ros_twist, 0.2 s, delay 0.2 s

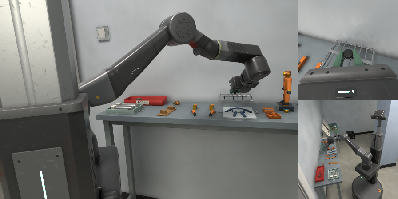R 345 -741 878, 84 -12 -53, -14 -99 0, 27. Base. Camera -561 -142 1064, 97 -17 -20, -18 -98 -7

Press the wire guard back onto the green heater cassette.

twist: {linear: {x: 0.073, y: 0.272, z: 0.047}, angular: {x: 0.00, y: 0.00, z: 0.00}}
gripper: {position: 0.014}
cmd_vel: {linear: {x: 0.000, y: 0.000}, angular: {z: 0.00}}
